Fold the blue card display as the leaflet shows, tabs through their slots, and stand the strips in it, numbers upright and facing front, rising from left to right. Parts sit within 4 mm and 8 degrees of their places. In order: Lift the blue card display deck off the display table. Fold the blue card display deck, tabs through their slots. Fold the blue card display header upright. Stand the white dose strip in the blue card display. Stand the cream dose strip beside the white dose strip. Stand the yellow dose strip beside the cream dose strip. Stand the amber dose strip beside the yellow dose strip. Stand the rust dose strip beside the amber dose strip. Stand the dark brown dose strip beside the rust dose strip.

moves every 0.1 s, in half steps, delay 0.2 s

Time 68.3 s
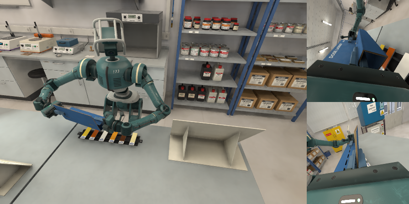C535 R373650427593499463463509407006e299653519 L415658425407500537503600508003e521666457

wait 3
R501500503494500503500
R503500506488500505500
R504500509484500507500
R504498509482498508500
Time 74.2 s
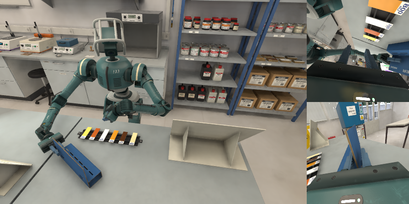C535 R387671374580501440440497420025e330666481 L432653426434565537467519408042e520654449

L495506497474526497500
L496510495477528496500
R496500503 L494512494480532496500
R481500514 L492514493482534495500
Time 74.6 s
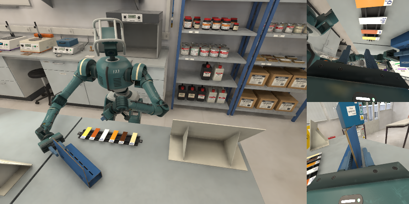C535 R387671374580501440440497420030e330666481 L431655426442573535449501414042e516652446

R464498528 L493516492482534495500e474480481
R446498541 L494518490485534494500e480472482
R436498549500498500540 L495518488486534492500e481462480
R436498554500500500540 L492518489488534493500e478462481
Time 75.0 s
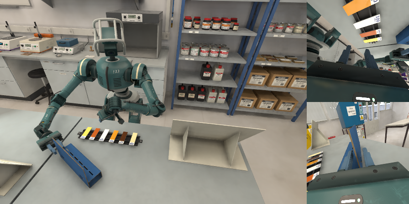C535 R381671378580501440440497420030e326666484 L429658424454580538429493430042e510650442

R442492559502500501540 L494518490488534493500e477464483
R456480572504502505540 L495518488486534492500e479458484
R473468586506504506540 L496518486486534492500e476458485
R487462593508506507540 L496518486488534493500e477462487
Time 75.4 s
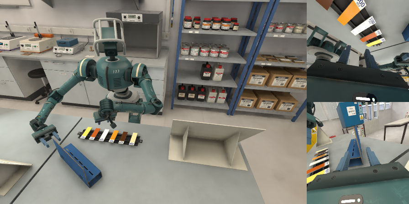C535 R368670390579502439439497421053e315666496 L428662422469586541413492451042e505642438

R492460594510508508540 L495518488488534493500e470472488
R493458595511508509534 L494518485486536492500e469470490
R493456595510506508500 L494518485486536492500e473468492
R494458590510506508500 L494518485486534492500
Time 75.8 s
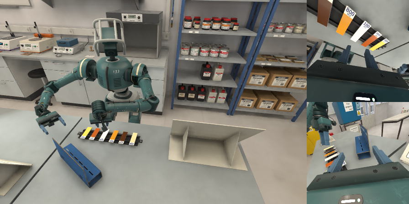C535 R365661410575511435435499424089e301656515 L427666419484591538403493476042e500634435

R495460584510506508500 L494520485488534493500e469484494
R496468566506504506500 L494526485488532493500e477478496
R497480546504502505500 L496538486489528496500
R499490522 L498546492493518496500
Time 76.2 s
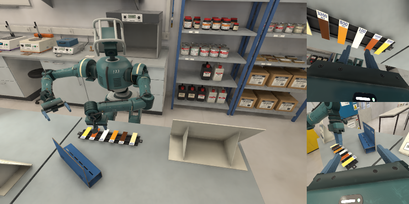C535 R363652429571520432431500428110e293638533 L426670416499595532400498503042e493629433

L497544496
L500532500
L500514500
L500502500
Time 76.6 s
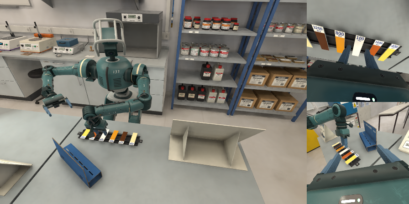C535 R363650433570522432430500428110e293632539 L425678415504596527401501514042e490630433

hold
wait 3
L498516499
L496530498501500503500
L498534499
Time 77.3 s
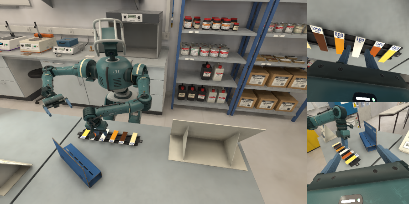C535 R363650433570522432430500428110e293633538 L425680415504596527401501514042e490631433

L501528498
L501520498
L500512500
hold
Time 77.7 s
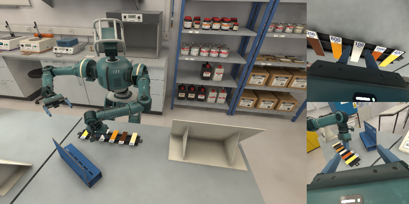C535 R363650433570522432430500428110e293633538 L425686414503596528401499514042e490634433

L500502500500500500479
hold
hold
hold
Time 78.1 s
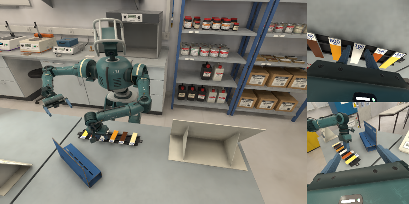C535 R363650433570522432430500428110e293633538 L425688414503596528401500514042e490635434

hold
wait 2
L496502503499500502490
hold
hold
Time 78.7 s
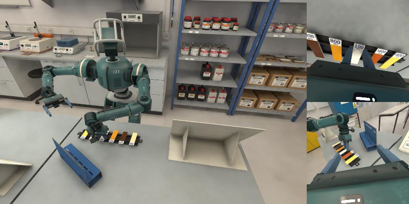C535 R363650433570522432430500428110e293633538 L425688414504596527401500514029e490635434

hold
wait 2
L498480499496502503500
L497456496488502505500e516470500
L501436487479504509500
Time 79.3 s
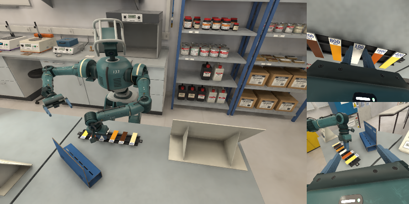C535 R363650433570522432430500428110e293633538 L425688414503596527401499514029e490635434

L504436477474508511500
R500502500 L508452465470508513500
L510468457467508514500
L512476454467510514500
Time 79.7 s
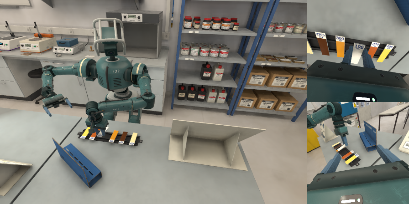C535 R363650433570522432430500428110e293632538 L425675410497599511402495519029e495628434

L510478453467510514500
L509478455467508514500
L509476455467508514500
L510478453467508514500
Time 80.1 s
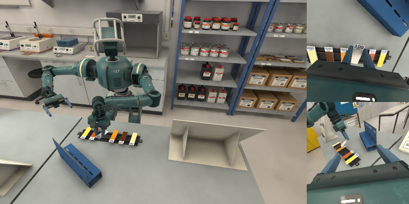C535 R363651433570522432430500428110e293632538 L428670401487598487404491527029e503626435

L510480453467508514500
L511480456467508514500e540498515
L510480457467508514500
L510482457467510514500
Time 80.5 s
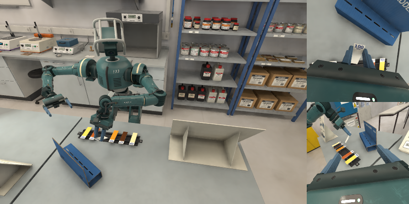C535 R363651433570522432430500428110e293632538 L430665390476590464407489535029e511626438

L511484456467510514500
L511484456467508514500
L508484456467508514500
L510488457467508514500
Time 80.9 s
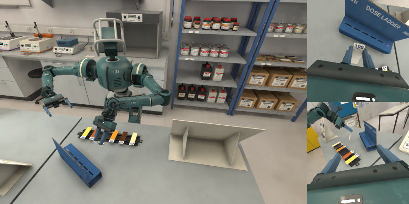C535 R363651433570522432430500428110e293632538 L432661381464576446411490544029e519627442

L510488457466508516500
L512488458466510516500
L512488458465510513500
L512488458465508513500
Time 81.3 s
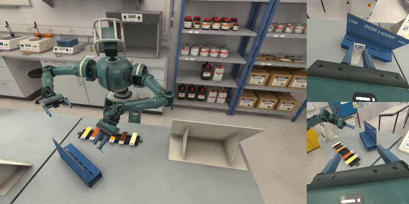C535 R363651433570522432430500428110e293632538 L434658372453556432415492552029e524632446

L507488458467508514500
L491492447475506512500
L472496434482504508500
L464500441
